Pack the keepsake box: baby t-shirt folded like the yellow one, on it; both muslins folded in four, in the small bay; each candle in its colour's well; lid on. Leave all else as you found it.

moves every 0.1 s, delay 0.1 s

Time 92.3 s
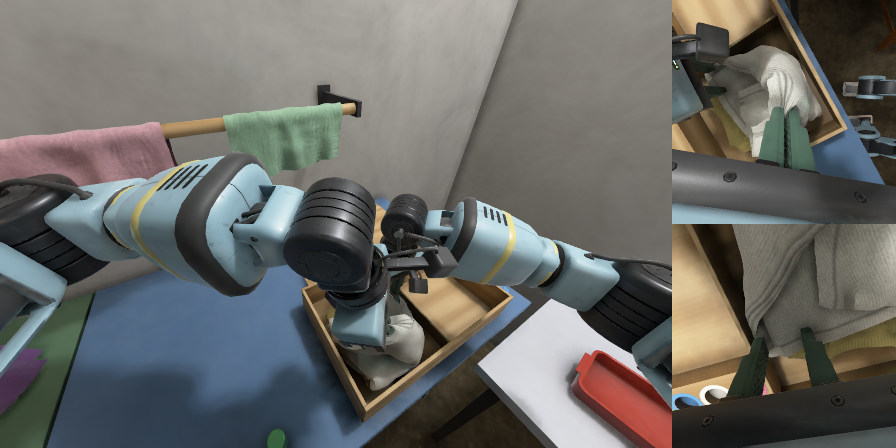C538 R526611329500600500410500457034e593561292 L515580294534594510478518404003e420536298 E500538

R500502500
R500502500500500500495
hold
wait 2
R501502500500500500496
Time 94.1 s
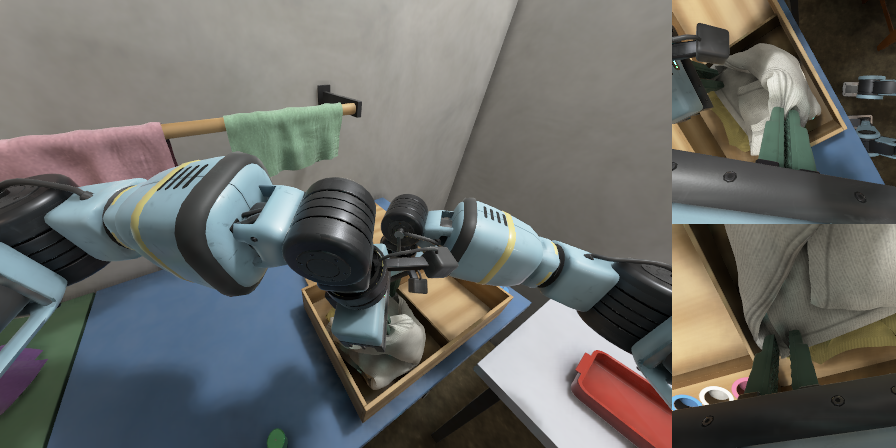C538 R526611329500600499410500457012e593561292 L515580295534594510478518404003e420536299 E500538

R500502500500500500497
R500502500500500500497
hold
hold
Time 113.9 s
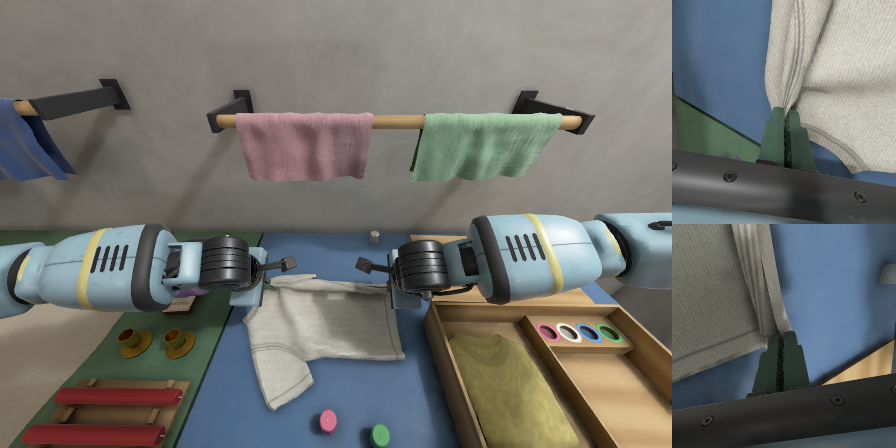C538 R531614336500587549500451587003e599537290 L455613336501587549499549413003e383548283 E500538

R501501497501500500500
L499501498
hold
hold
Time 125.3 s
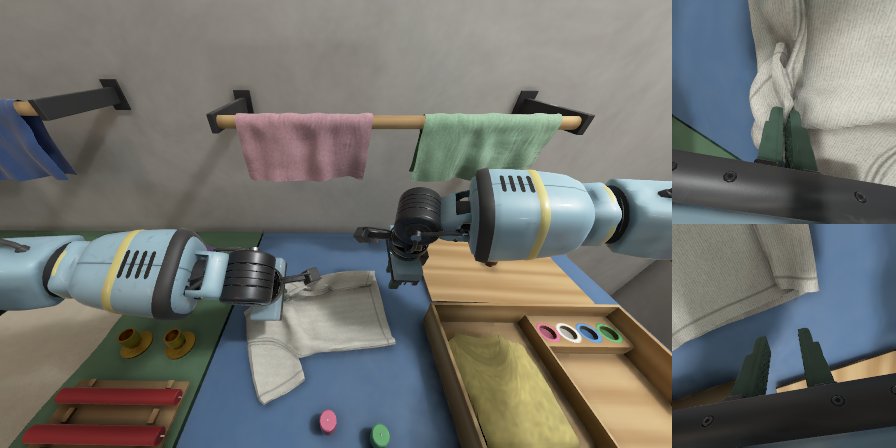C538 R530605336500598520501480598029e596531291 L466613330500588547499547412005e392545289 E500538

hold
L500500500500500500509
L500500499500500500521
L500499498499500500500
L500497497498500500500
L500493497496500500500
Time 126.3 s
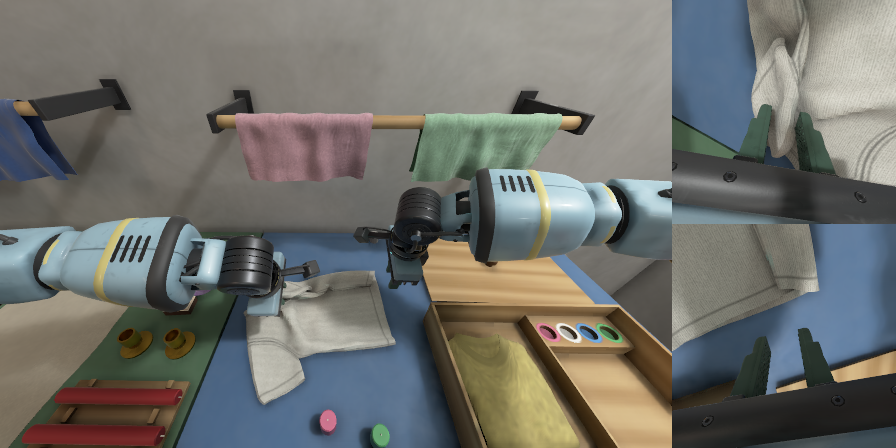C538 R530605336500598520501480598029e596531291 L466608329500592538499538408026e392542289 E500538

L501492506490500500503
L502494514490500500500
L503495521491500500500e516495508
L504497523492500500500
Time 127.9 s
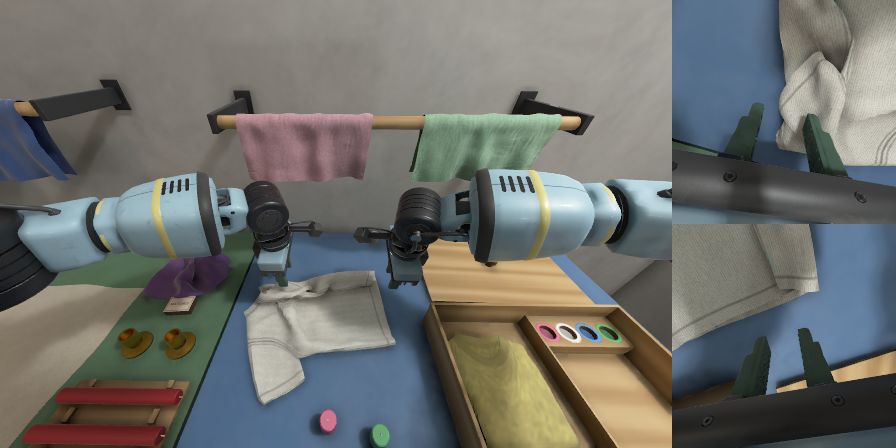C538 R530605336500598520501480598029e596531291 L467608340500600509499509400044e402543293 E500538

L499515499492500500500
L500515500493500501500
L500513500494500501500
L500512500494500500500
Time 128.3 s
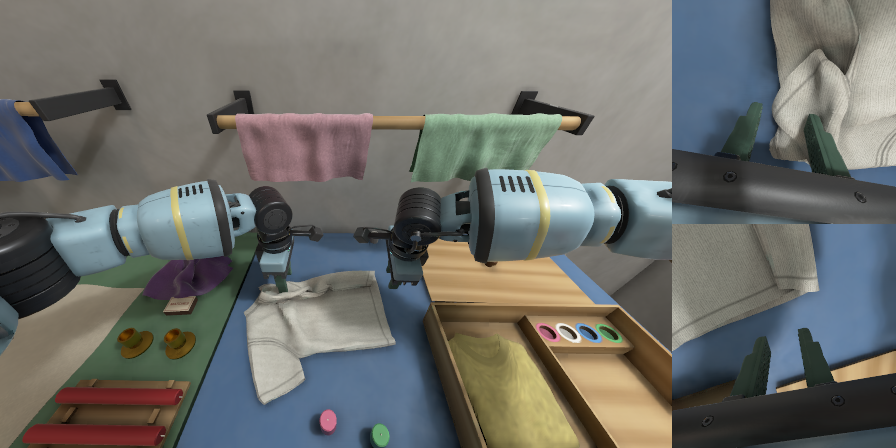C538 R530605336500598520501480598029e596531291 L467614340500600499499499400044e406547295 E500538

L500510500495500500495
L499506501498500500500
L500503502500500500495
L500502503501500500500
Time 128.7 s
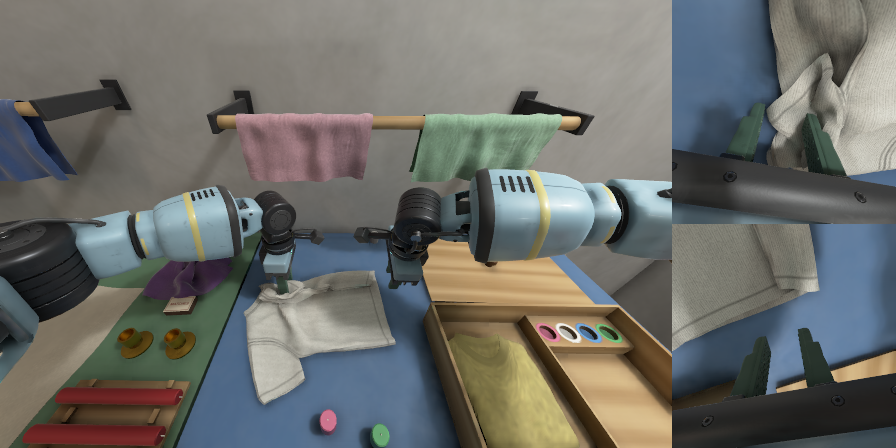C538 R530605336500598521501479598029e596531291 L467617340500600493499493400034e407549295 E500538

L500502504502500500495
L500502504
L500502504501500500494
L500503503501500500500
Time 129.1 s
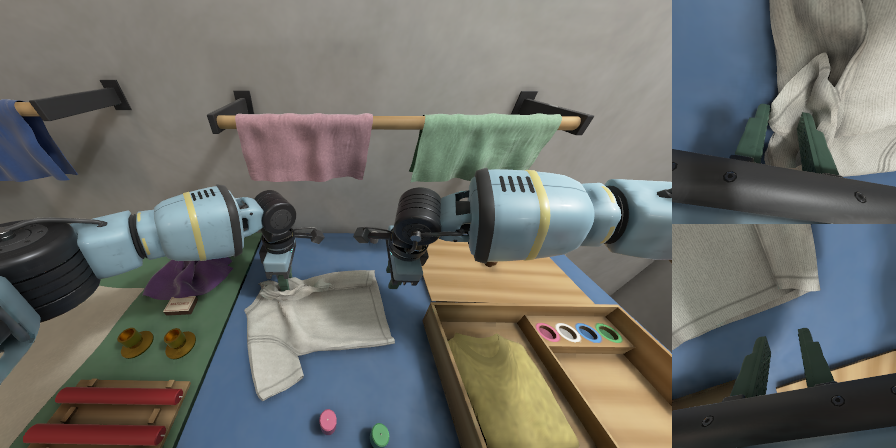C538 R530605336500598521501479598029e596531291 L467617341500600494499494400024e408549296 E500538

L499503503502500500495e499497500
L499503504
L499503504501500500495
L500503504501500500500
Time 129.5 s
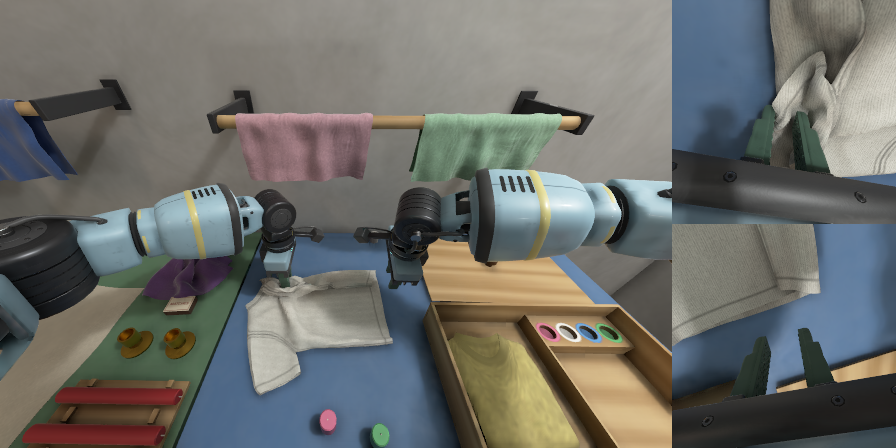C538 R530605336500598521501479598029e596531291 L467617342500600495499495400015e408548296 E500538

L500504503502500500495
L500504503
L499504504501500500497
L499504504501500500500
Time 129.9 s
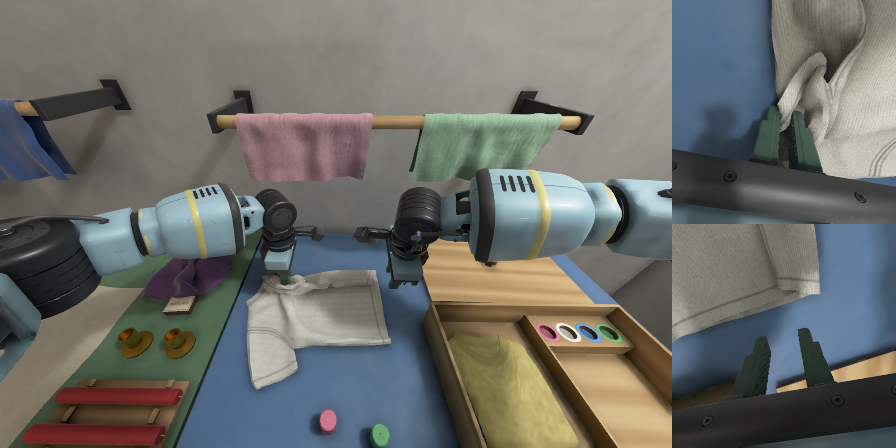C538 R530605336500598521501479598029e596531291 L467617343500600496499496400010e409548296 E500538

L499504504502500500500
L499504504
L499504504
hold
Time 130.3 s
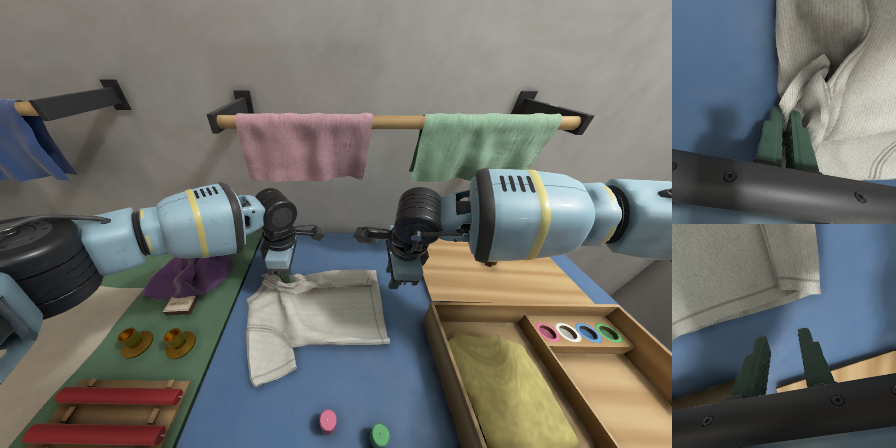C538 R530605336500598521501479598029e596531291 L467617345500600497499497400006e409548296 E500538

hold
hold
L499501501505500500500
L499496501508500500500
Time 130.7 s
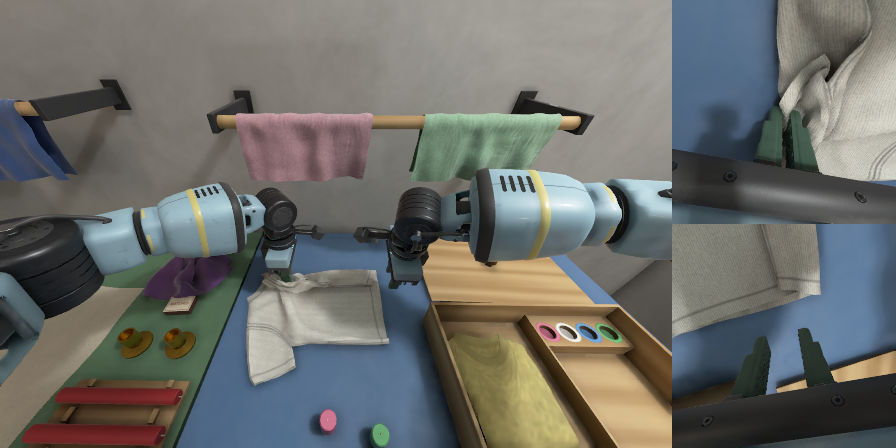C538 R530605336500598521501479598029e596531291 L467617345500600498499498400006e409548296 E500538

L499491500511500500495
L500487500513500499500
L500485500514500499500
L500483500515500500500
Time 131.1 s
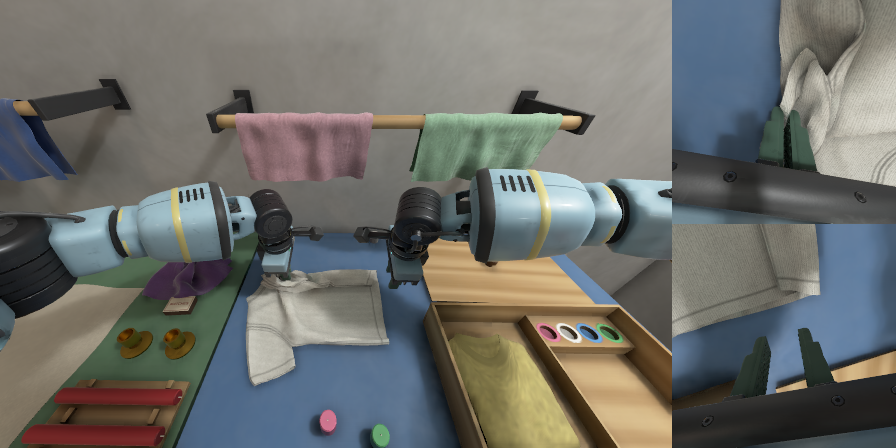C538 R530605336500598520501480598029e596531291 L467613345500599515499515401004e404545294 E500538

L501482501515500500500e487488494
L500483501514500500500e490488495
L500485501512500500500e492490496
L500488501510500500500
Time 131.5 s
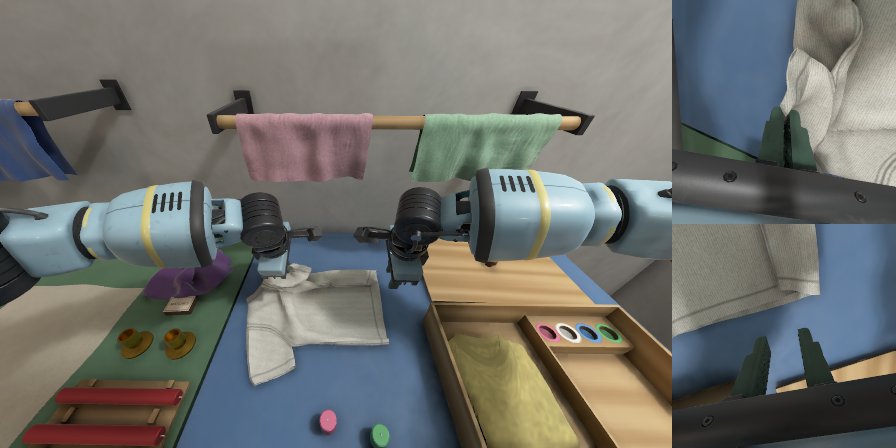C538 R530605336500598521501479598029e596531291 L467606345500594535499535406004e398541292 E500538

L501493501506500500500
hold
hold
hold
R493503504498500500500
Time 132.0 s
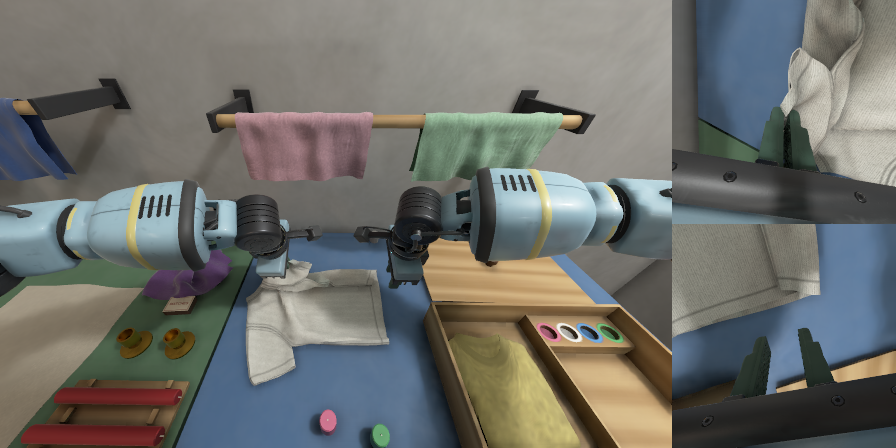C538 R530605336500598520501480598029e596531291 L467602345500591542499542409004e397538291 E500538

R486506508496500500500
R481508509494500500500
R480509510493500500500
R482510509492500500500
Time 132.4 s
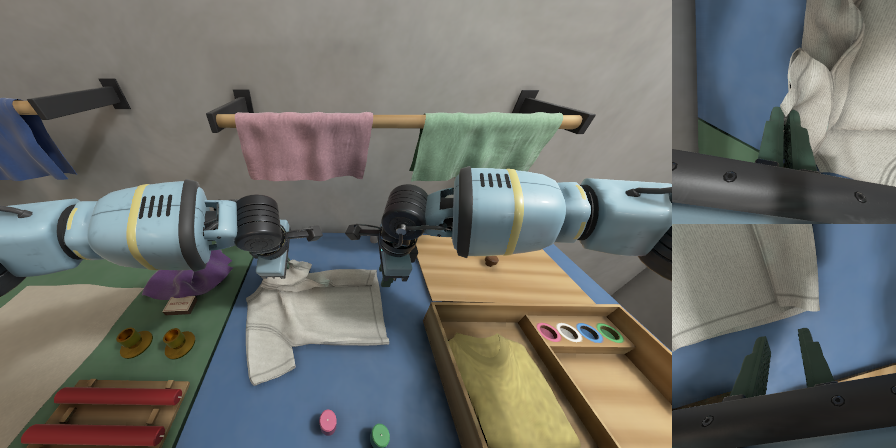C538 R525607338500599515501485599029e590533294 L467603345500591542499542409004e397539291 E500538

R486512508492500500500
R490513506493500500500
R493513504495500500500
R496512502497500501500
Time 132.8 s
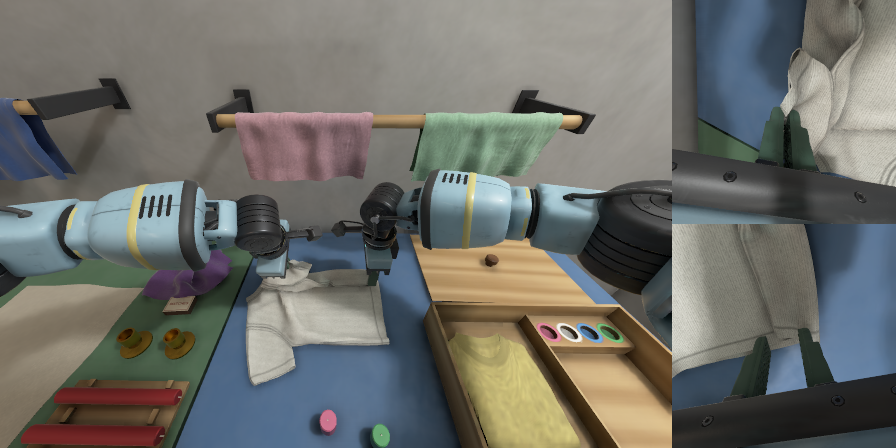C538 R518612342501600502501498600029e579539298 L467603345500591542499542409004e397539291 E500538

R498510501498500500500
R500509500499500500500
R500507500500500500496
R501504499
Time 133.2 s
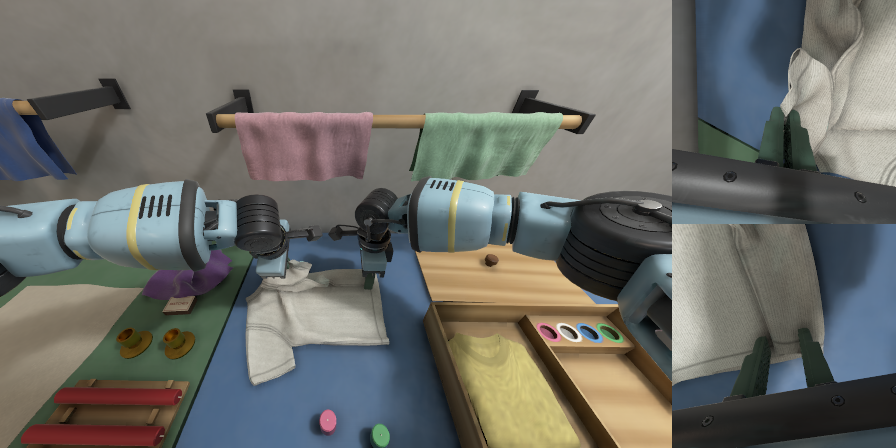C538 R517616342500600500501500600029e577541299 L467603345500591542499542409004e397539291 E500538

R500502498500500500492
R500501498
R500501498500500500488
R500501498
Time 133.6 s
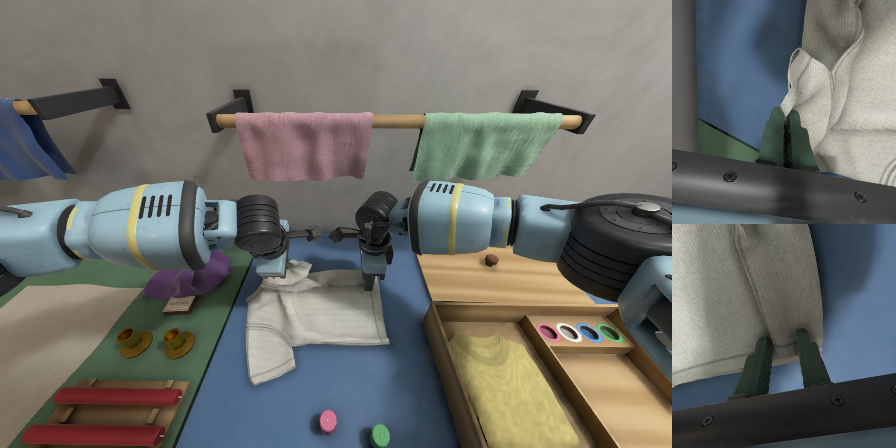C538 R517617342500600500501500600021e578542299 L467603345500591542499542409004e397539291 E500538

R500501497500500500495
hold
R500500498500500500497
R500500497
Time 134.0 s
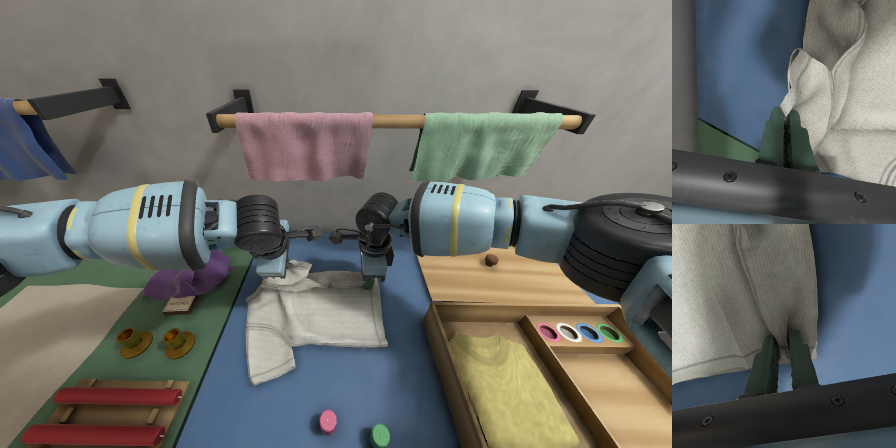C538 R517617341500600500501500600009e578541298 L467603345500591542499542409004e397539291 E500538

R500501497499500500497
R500501498
R500501498
R500501497
